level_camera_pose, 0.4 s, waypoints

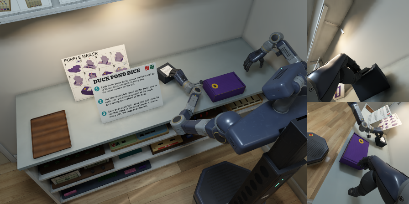R 663 1128 1218, 14 99 2, -97 15 -17, 79, tips 15 0 124, 21 94 125, 4 94 125, -13 95 122, -27 96 107. L 126 1203 1248, -55 50 67, 31 87 -39, 0, tips 15 -43 124, 20 -54 125, 4 -54 125, -12 -52 121, -28 -51 109. Base. Camera 1290, -1 77 64, 100 1 0
R666782554514599502403515483079t500500500i500500500m500500500r500500500l500500500 L532801562445550567531587461000t500500500i500500500m500500500r500500500l500500500 B500500500

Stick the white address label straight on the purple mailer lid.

R666782554514599502403515483080 L532789562444546569529589464000t502482492i500512495m500507497r500501500
